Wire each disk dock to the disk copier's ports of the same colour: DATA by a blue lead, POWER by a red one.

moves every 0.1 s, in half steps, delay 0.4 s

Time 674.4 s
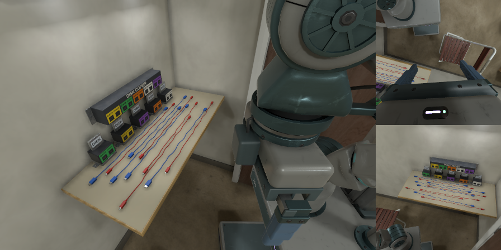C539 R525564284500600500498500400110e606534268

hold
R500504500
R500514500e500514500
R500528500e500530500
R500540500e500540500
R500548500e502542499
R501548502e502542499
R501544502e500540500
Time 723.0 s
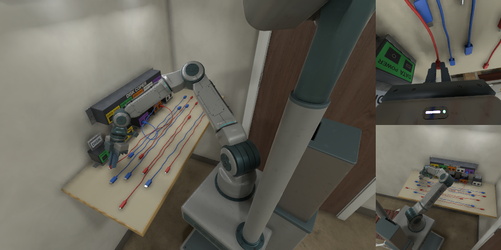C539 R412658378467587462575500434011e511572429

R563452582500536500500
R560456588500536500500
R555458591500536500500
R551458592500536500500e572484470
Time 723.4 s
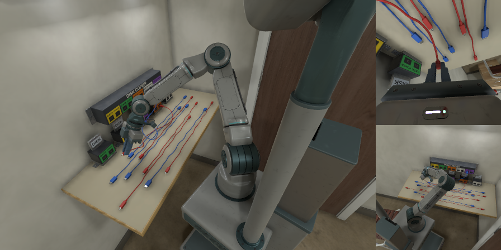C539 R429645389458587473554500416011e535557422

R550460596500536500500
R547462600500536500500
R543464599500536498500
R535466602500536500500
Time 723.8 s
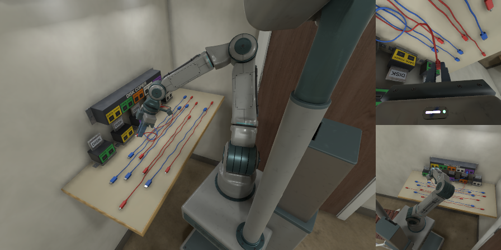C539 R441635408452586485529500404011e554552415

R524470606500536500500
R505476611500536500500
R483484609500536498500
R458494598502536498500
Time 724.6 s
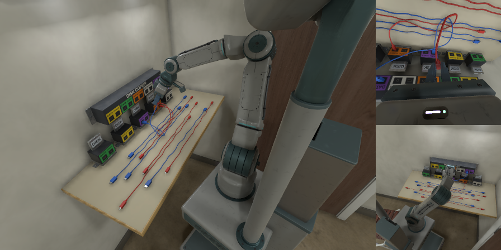C539 R451622454452587512475499403011e554548410

R485500505
R496500501
hold
hold
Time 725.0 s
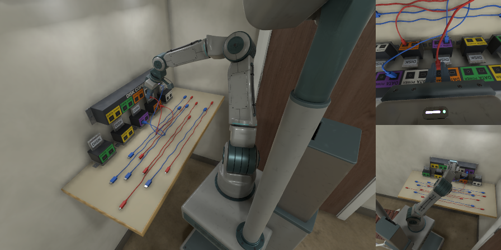C539 R439622466454587521458500409011e542551415

hold
R489500502
R481500507
R476502510
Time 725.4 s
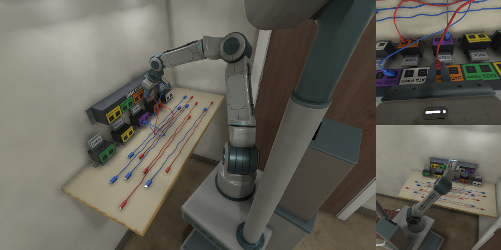C539 R438622466455587521458500409011e541551415

R478500510
R478500510
R476502510
R480502509
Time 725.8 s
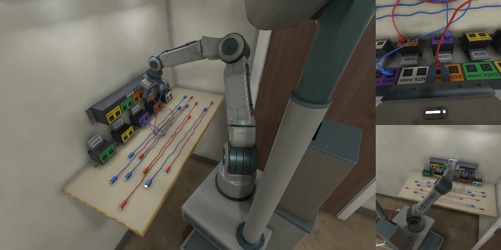C539 R435622467455587521458500409011e538552417

hold
R493502505
R500502500
R502502498
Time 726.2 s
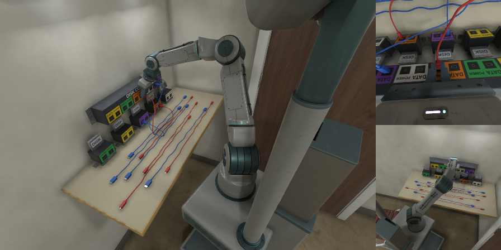C539 R433622468456587521458500409011e536554418

hold
hold
R500502498498500500510
R500502498498500500509
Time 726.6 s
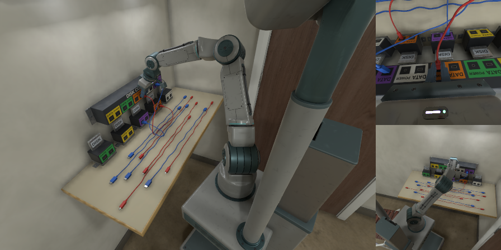C539 R433622468455587521458500409011e537553417

R500500500
hold
R504494499
R511488494500498500500
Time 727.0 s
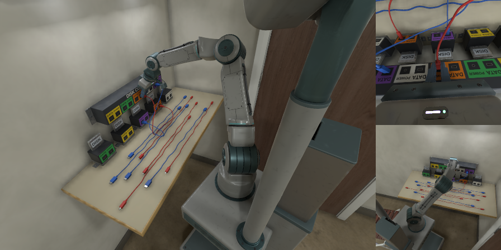C539 R433623468454587521458500409021e537553418

R527482485502492500500
R545480476502482500500
R557484463500472500500e570498494
R561494454498466500500e579506500
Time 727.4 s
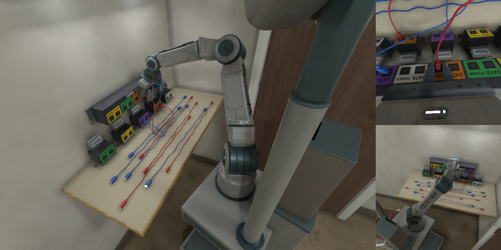C539 R433622468454587521458500409020e538552417

R556504445498464500500e575510501
R546510435500462500500e567514502
R535514429500462500503
R521518425500462500500
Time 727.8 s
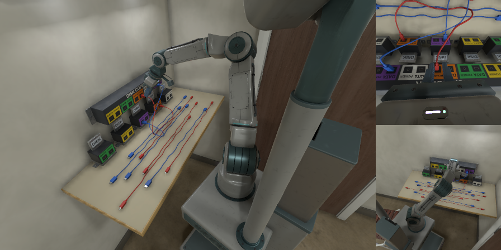C539 R444618461452586514473500404020e552551415

R508520422498464500500
R498522422498464500500
R489526423500462500500
R481528425500462500500
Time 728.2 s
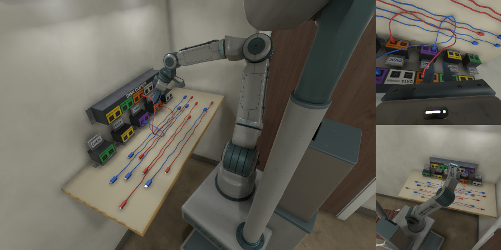C539 R453621447450586500501500400023e564554415

R474530428500464500500
R469532432500464500500
R465536435498464500500
R460538440500464500500
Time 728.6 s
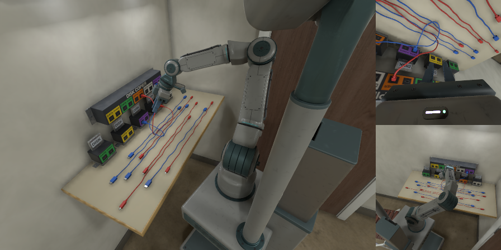C539 R452626430452586486529500404023e564558420

R456540448500464500500e437540546
R453542455500464500500e428548548
R449548465500464500500
R446550472500464500500
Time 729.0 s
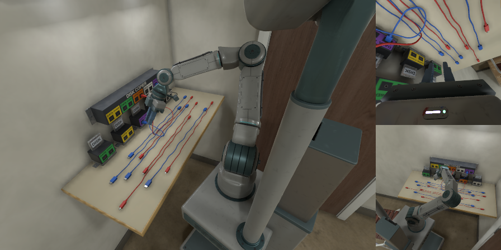C539 R445634415458586473554500416023e555564428

R447552480500464500503
R449556489500464500500
R457558492500470500500
R468556494500478500500
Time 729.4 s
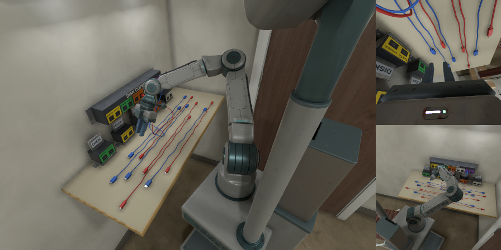C539 R434643406467586462575500434023e538576438

R482542497502488500500
R492520499
R498506498
R500502498500500500500
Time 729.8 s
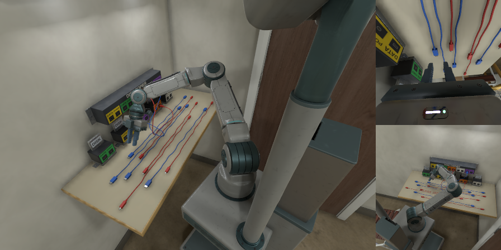C539 R424656403477586455589499454026e522588443

hold
hold
hold
R499520496500498500500
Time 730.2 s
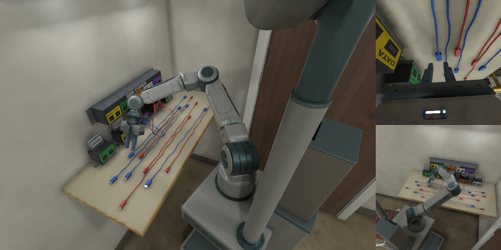C539 R422660403479587455591500457026e520590443

R497540491500496500500
R497538491e491524506
R497522495
R494508499
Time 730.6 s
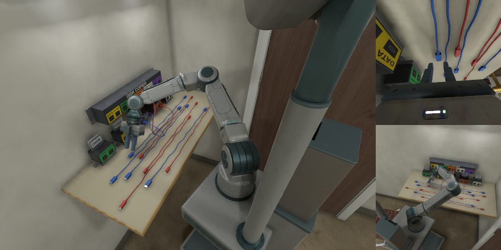C539 R422662403479587455591500458026e519591443

R491504503
R496508501
R502512500
hold
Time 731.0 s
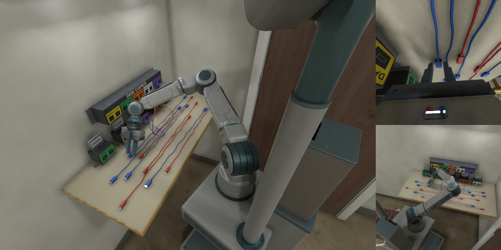C539 R421668401480587454591500459026e517594444

hold
R502502500500500500474
hold
hold
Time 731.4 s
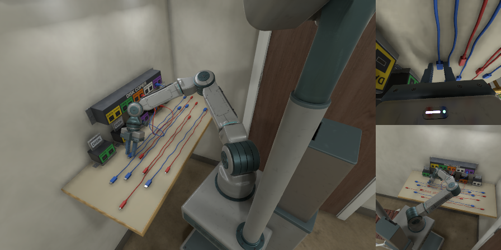C539 R421669402480587454591500459026e517595444

hold
hold
hold
R500494500500502500500
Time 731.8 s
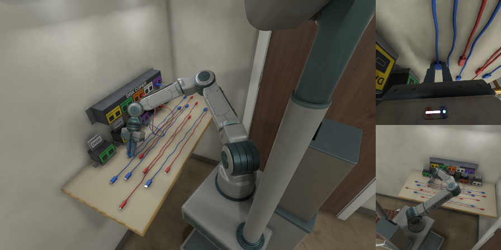C539 R421669401480587454591500459016e517595444

R500484500500504500500
R504474499500514502500
R509472497500524500500
R513472498500532500500
R510476500500536500500
R512478502500536500500
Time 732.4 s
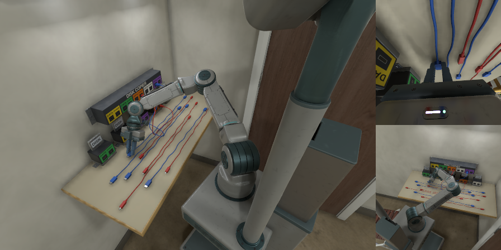C539 R421666401477586455589500455016e519592443

R513478504500536500500
R515480509500536500500
R514482513498536500500e526448470
R511484516498538500500e520450465
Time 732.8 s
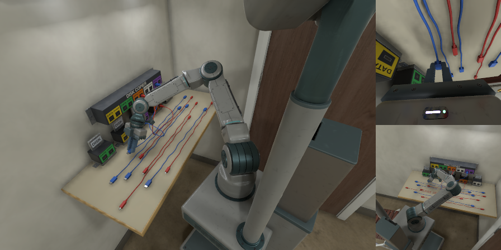C539 R424661401467587463574500433016e526580439

R511486520500538500500e515448460
R508490524500536500500
R506494525500536500500
R503500527500538500500
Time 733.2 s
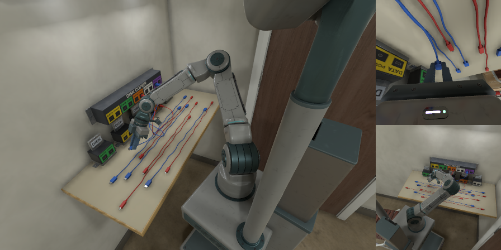C539 R427657404457586473553499415016e531568432

R497504526500538500500
R493508527500536498500
R492510525500536498500
R490510523502538500500
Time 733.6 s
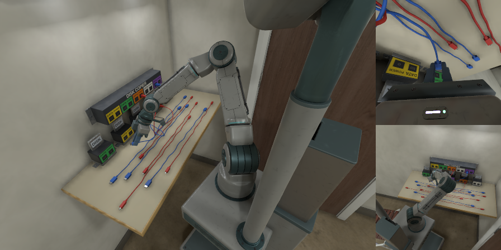C539 R428656410451586486526500404016e531557422

R486510522502538500500
R484510520500536498500
R482512519500536498500
R483512517500536500500
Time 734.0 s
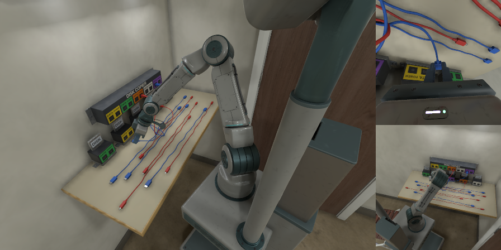C539 R426658415450586501498500400016e523550410

R479510515500534500500
R477506516502526500500
R477506516502516500500
R484504511500508500500
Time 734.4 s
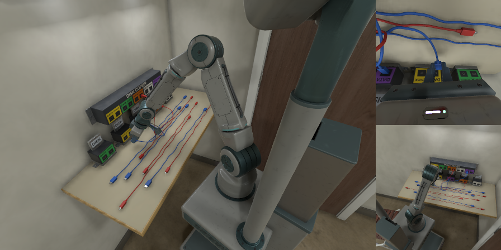C539 R422660419452587514471499404016e510546396

R493502505
hold
R500500500
hold
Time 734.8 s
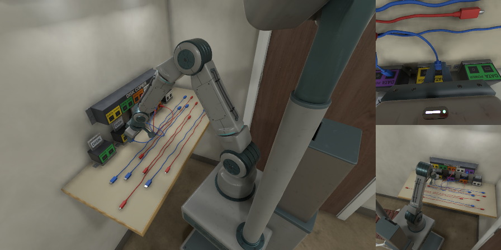C539 R418661422454586521458500409016e502547391

hold
hold
R491500505
R484498509
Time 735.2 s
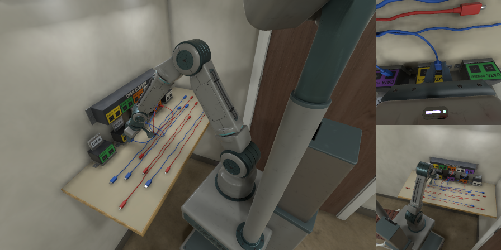C539 R417661422454586521458500409016e502547391

R480500511
R478500510
R478500510
R476500512
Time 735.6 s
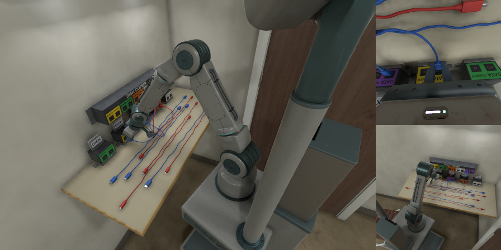C539 R416661423454586521458500409016e502548392

hold
hold
R491500505
R500500500
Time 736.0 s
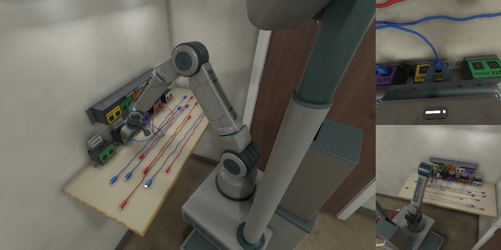C539 R413661425456587520458500409016e500550394

hold
R500500498
R500500500
hold
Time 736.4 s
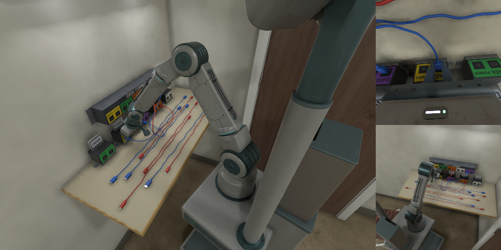C539 R413661425455587521458500409016e501550394

R500500500500500500510
R500500500500500500509
hold
hold
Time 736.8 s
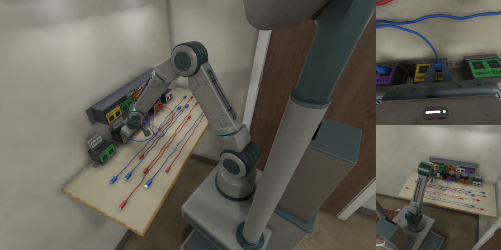C539 R413661425454586521458500409016e500549393

R502498500
R509490495500502500500
R522478492500504500500
R544460483500510500500
R565446477500518500500
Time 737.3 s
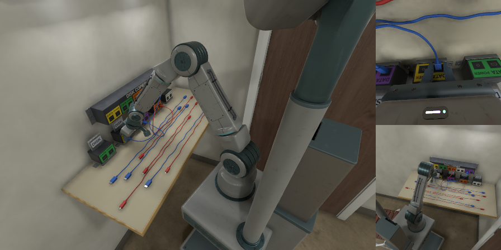C539 R413661425454586521458500409025e501549393

R580440476500524500500
R587442479500528498500
R592444496500530498500
R594448511500530500500
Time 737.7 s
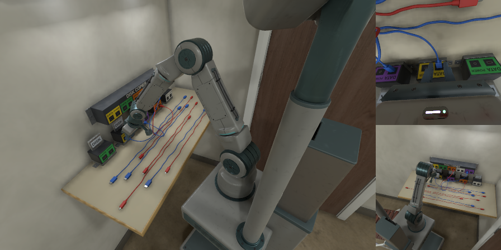C539 R420655422455586523453500412025e509542385

R589460536500530500500
R581470559500530498500
R569482581498528498500
R561492592498528500500
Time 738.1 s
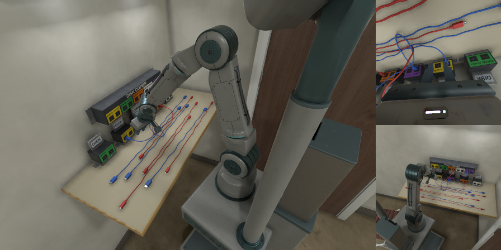C539 R439642419461586533435500424025e525534370

R554498599500530500500
R551500600502530498500
R549504600500528498500
R549504600500528500500e488512547
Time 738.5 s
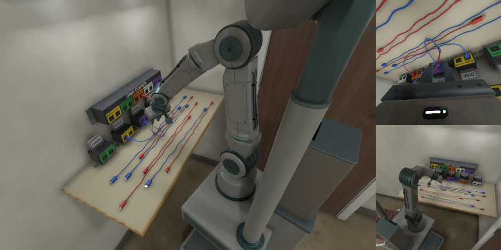C539 R456636433469587540420499440025e531533369

R549504600500530500500
R552504599500530500500
R550504598502528500500
R550504598502528500500
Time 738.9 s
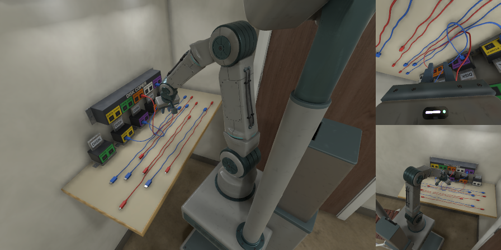C539 R467637455479587545409500458025e528535378

R547506600500528498500
R545510599500528498500
R541512601502530500500
R537512602502530500500
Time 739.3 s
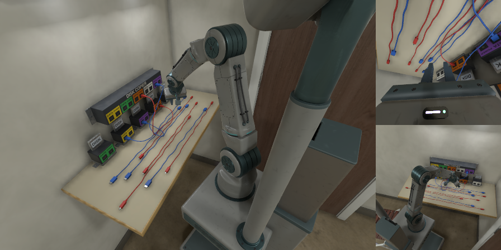C539 R478638477489587549402499479025e524539389

R528518605500528500500
R520524605500528500500
R508530603502528500500
R498534601502528500500e467582582
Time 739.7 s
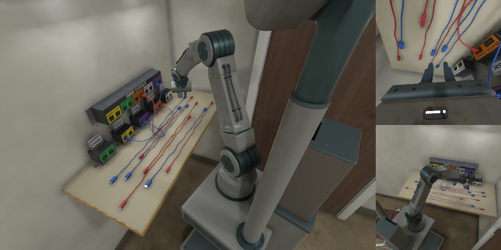C539 R487640499501587550400500502025e519547403

R487544595502528500500e465596581
R482552588500528500500
R478558565500522500500
R484554544502514498500
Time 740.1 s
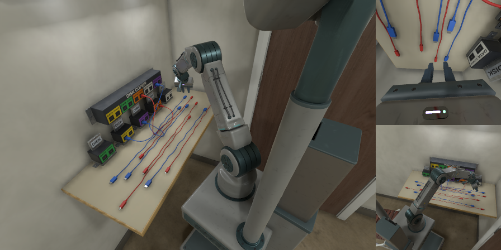C539 R491645522511587548403500523025e512562421

R492532523
R497512508502502500500
R500502500
hold
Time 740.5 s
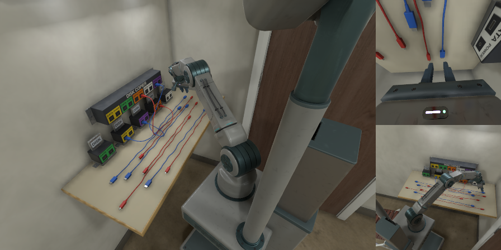C539 R487657539520587545409501541025e505584434

R500500500
hold
hold
hold
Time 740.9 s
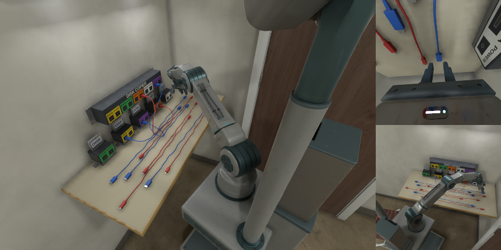C539 R486660541521587545409500542025e505586435

R501520504500498500500
R502538511
R502538511
R501526504
R500516500
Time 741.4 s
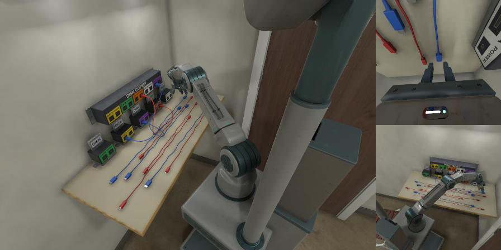C539 R487661541521587545409500542025e505587436

R500512500
R500508500
R500504500
hold
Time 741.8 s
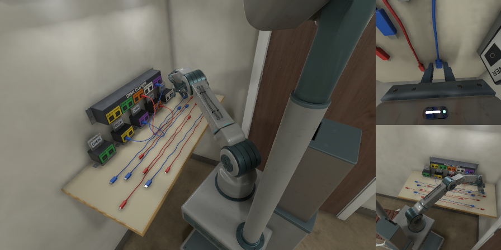C539 R487668542521587545409500542025e504591437

R500504500500500500475
hold
hold
hold
hold
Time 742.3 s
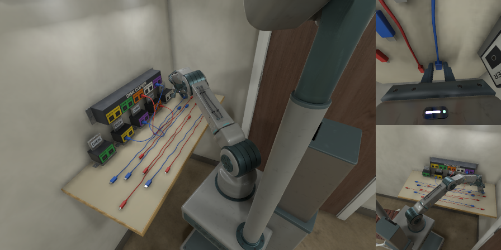C539 R487668543521586546409500542024e504591437

hold
R505492497498498500500
R508476491498496500500
R514446478500488500500
R519424461500480500500
R517416440500474500500
R509422424500472500500
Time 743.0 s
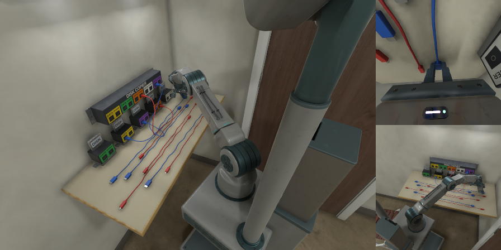C539 R487667542521587545409500541016e505589437

R499432413500472500500
R490440407498472500500
R481450403498472500500
R473458400498472500500
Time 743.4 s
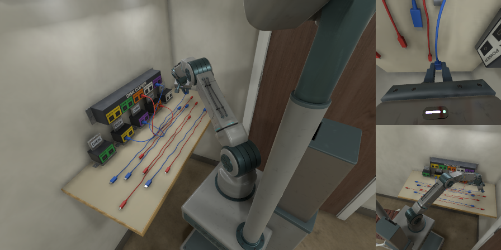C539 R491652532513586549403500525016e512566424

R468464397498472500500
R463468398498470500500
R461472398500470500500
R459476397500472500500
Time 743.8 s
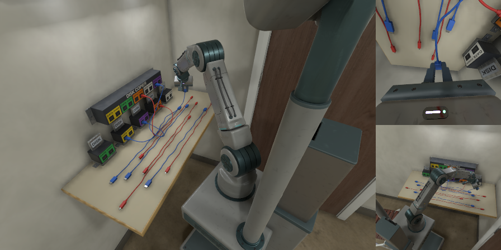C539 R488639511502586551400500504016e519549407

R457478397498472500500
R455480399498472500500
R453482398498472502500
R453482398498472502500
